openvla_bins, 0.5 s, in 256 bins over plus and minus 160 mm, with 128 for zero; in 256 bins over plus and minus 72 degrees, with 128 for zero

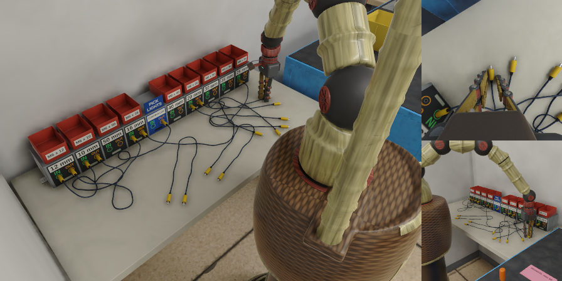R 241 -196 1485, 2 73 68, 32 64 -70, 21. Base. Camera 883, -2 -74 -68

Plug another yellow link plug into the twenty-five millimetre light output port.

128 129 129 128 128 128 0 128 128 128
